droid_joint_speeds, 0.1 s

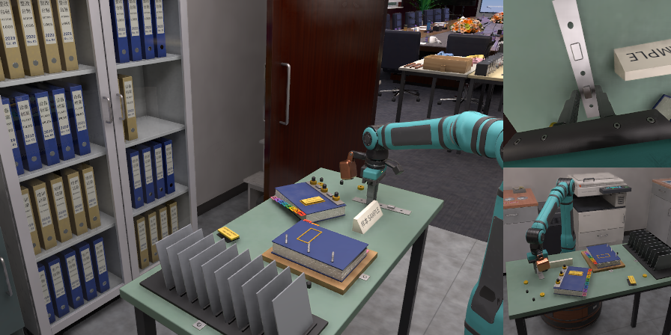R joints 19 -5 114 0 71 -37, 565 -169 20, 0 0 -100, -31 95 0, 30. Base. Camera -248 1011 695, 72 -58 -38, -62 -78 0

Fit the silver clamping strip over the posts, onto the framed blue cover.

[0.00, 0.00, 0.00, 0.00, 0.00, 0.00, 0.73, 0.000, 0.000, 0.00]
